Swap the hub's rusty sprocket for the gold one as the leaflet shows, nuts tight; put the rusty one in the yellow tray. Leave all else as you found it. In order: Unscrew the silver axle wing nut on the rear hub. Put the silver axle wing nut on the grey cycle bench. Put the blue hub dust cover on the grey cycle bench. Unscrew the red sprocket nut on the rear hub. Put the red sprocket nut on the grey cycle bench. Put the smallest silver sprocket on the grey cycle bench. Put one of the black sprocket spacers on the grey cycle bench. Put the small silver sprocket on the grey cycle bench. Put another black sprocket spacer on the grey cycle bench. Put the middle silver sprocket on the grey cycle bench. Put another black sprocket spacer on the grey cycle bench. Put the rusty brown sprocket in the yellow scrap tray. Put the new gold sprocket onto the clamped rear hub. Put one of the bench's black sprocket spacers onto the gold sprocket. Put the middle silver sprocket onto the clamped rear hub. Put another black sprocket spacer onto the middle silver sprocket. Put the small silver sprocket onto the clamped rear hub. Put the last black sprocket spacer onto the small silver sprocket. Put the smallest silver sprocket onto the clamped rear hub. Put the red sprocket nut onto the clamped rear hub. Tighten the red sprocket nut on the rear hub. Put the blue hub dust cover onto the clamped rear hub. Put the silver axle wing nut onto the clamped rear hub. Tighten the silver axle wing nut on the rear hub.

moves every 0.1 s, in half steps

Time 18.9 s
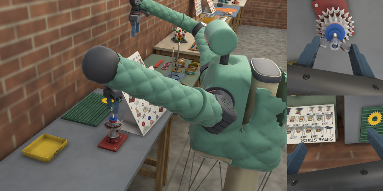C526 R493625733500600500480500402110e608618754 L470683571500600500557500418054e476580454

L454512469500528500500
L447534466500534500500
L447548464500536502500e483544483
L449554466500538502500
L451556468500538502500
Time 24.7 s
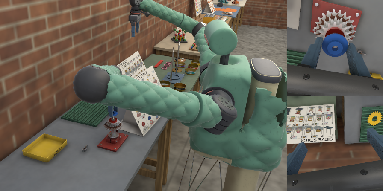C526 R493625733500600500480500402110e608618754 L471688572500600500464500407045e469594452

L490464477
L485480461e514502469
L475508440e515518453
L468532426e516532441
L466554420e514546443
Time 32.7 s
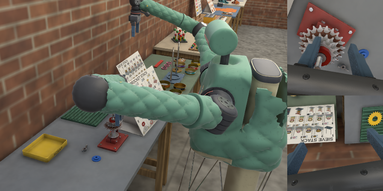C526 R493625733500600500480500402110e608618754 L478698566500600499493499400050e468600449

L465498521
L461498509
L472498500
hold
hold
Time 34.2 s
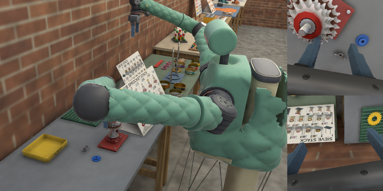C526 R493625732500600500480500402110e608618754 L464698560500600500494500400050e471603439

L543496489e502496502
L546498497
L544498503
L539498513
L534498526
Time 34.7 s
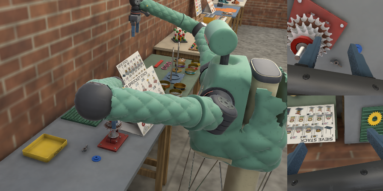C526 R493625733500600500480500402110e608618754 L475698559500600499494499400049e472602440

L521498539
L507498544e476496552
L493498541e478496550
L478498534
L465498521
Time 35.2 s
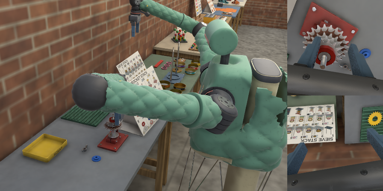C526 R493625733500600500480500402110e608618754 L477698569501600499492499400051e467600450

L457498509
L456498499
L457498491
L464498481
L470496468e507502483
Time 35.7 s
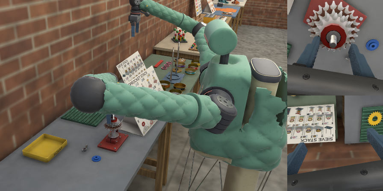C526 R493625733500600500480500402110e608618754 L466698570500600501493501400053e467602449

L483496455
L498496452
L515498455
L525498464
L538498475
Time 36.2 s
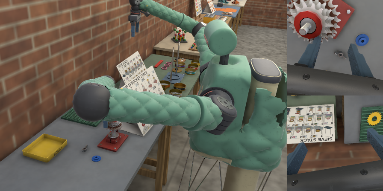C526 R493625732500600500480500402110e608618754 L464697560499600500494500400050e472603440

L545498489
L546498499e497496508
L544498503
L539498513
L532498526
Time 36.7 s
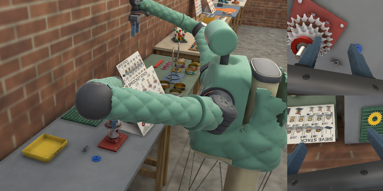C526 R493625733500600500480500402110e608618754 L474697558500600499494499400050e472601440

L521498537
L507498544
L493498541
L478498534e481500542
L465500521e486502527
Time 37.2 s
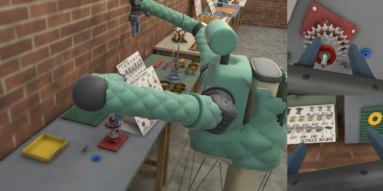C526 R493625733500600500480500402110e608618754 L476697569501600499492499400051e467600450

L463498509e491504517
L476498506
L493498509
hold
hold
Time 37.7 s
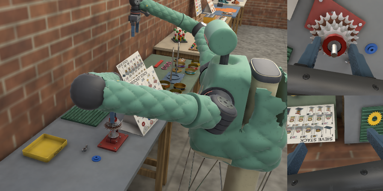C526 R493625733500600500480500402110e608618754 L471697572500600500493500400051e466600453

hold
L500498498
L500498498
hold
L502498498500508500500
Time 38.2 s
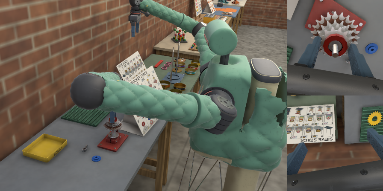C526 R493625733500600500480500402110e608618754 L471697572500600500493500400051e466600453

L502498498500522500500
L502496498500524500481
L502496498500514500500
hold
hold
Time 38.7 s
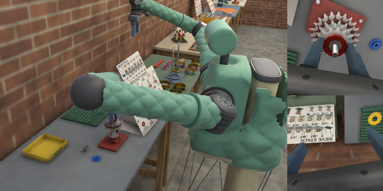C526 R493625733500600500480500402110e608618754 L471697572500600499480500402041e466601453

hold
hold
L502498498500456500500e497496510
L502498498500412500500e499486514
L502498498500394500500
L502498498500396500500e501482514
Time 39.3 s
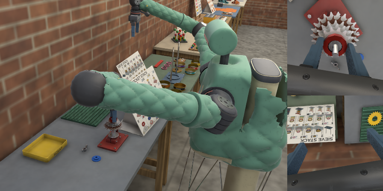C526 R493625733500600500480500402110e608618754 L471697572501600500530499405041e466598454

L502498498500436500500
L502498498500474500500
hold
hold
L502488498
